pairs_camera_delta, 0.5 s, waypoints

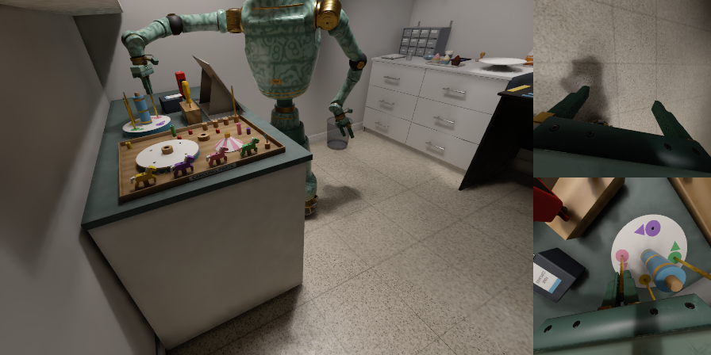R -568 -418 1182, 7 83 56, -7 56 -83, 7. L 537 -278 1611, 46 84 29, 13 26 -96, 110. Base. Camera 1233, -6 -83 -55

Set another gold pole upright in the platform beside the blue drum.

R: position x=+0 y=+8 z=+5 grip=-2 | L: position x=+0 y=+0 z=+0 rotation rx=+0.0 ry=+0.1 rz=+0.2 | base forward=+0 left=+0 turn_left=+0.0
